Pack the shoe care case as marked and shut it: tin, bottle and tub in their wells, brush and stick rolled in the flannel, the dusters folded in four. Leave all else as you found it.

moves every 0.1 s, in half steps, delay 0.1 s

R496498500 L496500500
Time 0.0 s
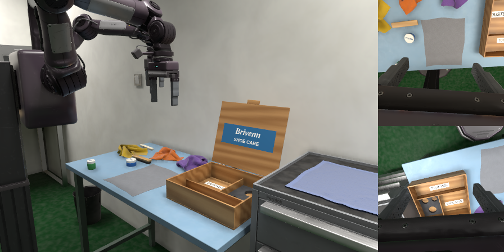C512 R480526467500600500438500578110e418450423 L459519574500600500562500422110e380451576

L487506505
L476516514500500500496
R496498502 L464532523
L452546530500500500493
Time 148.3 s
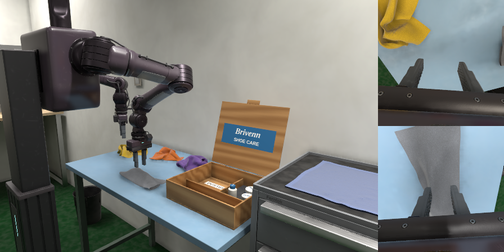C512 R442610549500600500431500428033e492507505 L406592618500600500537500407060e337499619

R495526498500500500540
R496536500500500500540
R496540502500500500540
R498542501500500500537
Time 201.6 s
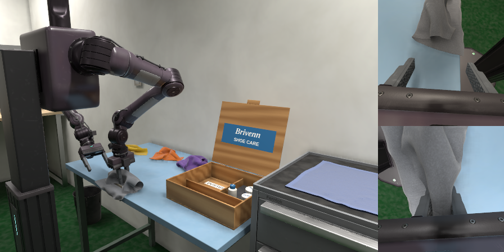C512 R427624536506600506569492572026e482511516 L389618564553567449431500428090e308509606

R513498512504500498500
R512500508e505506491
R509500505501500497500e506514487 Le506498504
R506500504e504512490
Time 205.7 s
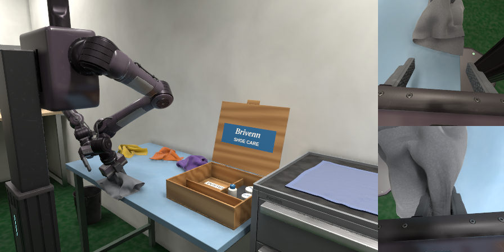C512 R426625536529590531562457565026e472523519 L389618564553567449431500428090e309509606

R513498512
R511498511498500501500e512490497
R510498509e513496490
R509500505e513500488
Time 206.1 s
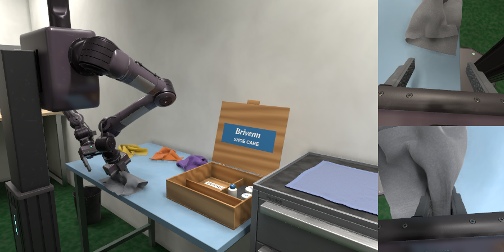C512 R429624539529591530562458566026e475521518 L389618564553567449431500428090e309508606

R505500502e511502489
Re506502493
R502498499
hold
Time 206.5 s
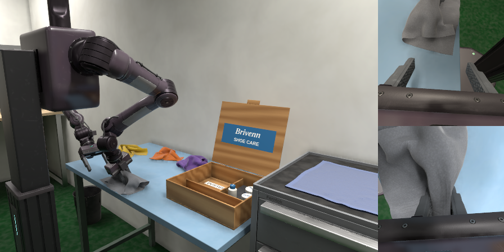C512 R430625539529591530562458566026e476522516 L389618564553567449431500428090e309508606

hold
R499498498500500500512
R499498498499500503500
R500498500497500503500
R504498500495500504500
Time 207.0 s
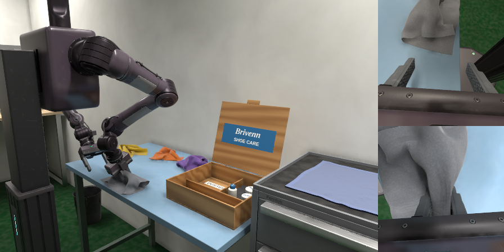C512 R430625540528591530563459566026e477521516 L389618564553567449431500428090e309508606

R505498502494500507500
R503498501494500507500
R500498500496500506500
hold
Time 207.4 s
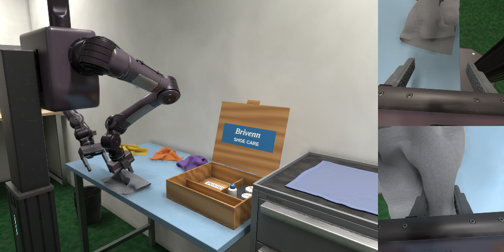C512 R431624541524593526564464568038e479518516 L389618564553567449431500428090e309508606

hold
hold
hold
R501502497495502504500
R501502497490502508500
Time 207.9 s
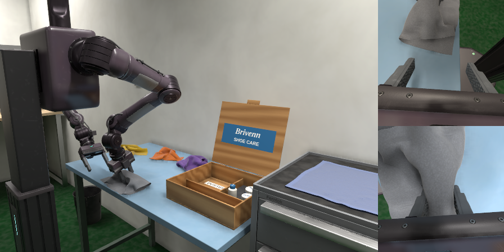C512 R431624541523594525564466568038e479518515 L389618564553567449431500428090e309508606

R502502499489500511500
R502504499487498512500
R501504497486500514500
R499504498486500514500
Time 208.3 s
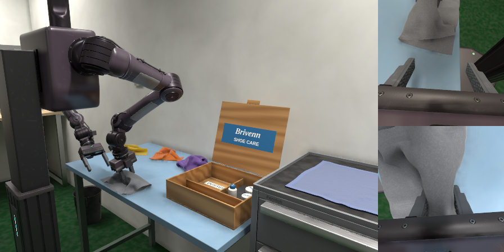C512 R431625541515598516567479571038e483515513 L389618564553567449431500428090e309508606

R501504497486500514500
R501504497486500512500
R499504498487500512500
R499502498491500510500
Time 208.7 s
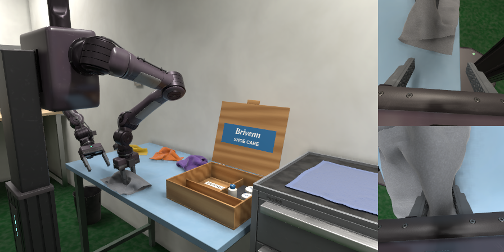C512 R431626541506600506569492572038e484514512 L389618564553567449431500428090e309508606

R501502497494500507500
R501500497497500503500
R499500498
hold
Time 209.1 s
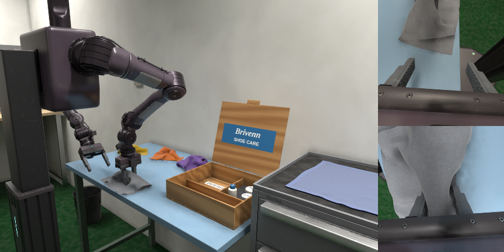C512 R431627541500600501569500573038e485514512 L389618564553567449431500428090e309508606

R499500498500500500500
hold
R499498498500500500490
R498498496500500500490
R498498496500500500490
R498498494
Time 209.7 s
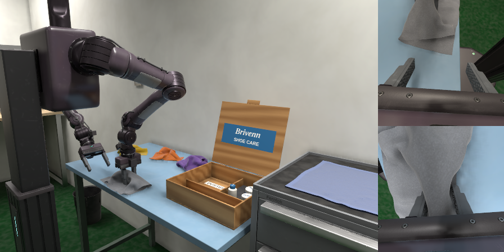C512 R431627541500600500569500573033e485514512 L389618564553567449431500428090e309508606

R498498494500500500490
R498500494500500500490
R498500496500500500490
R498500496500500500490
